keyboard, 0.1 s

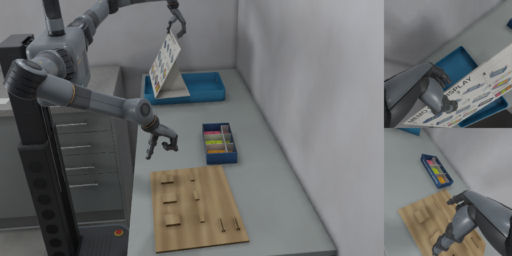R -122 735 1182, -8 100 -5, 86 9 50, 71, tips 17 -13 122, 29 105 124, 6 43 75, -13 40 67. L -116 545 2131, -44 89 -8, -88 -45 -15, 45, tips 17 -16 124, 26 -78 125, 6 -78 125, -15 -79 121. Base. Camera 909, -1 47 88, 100 3 0

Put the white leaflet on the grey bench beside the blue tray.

L> a2 f14 j1
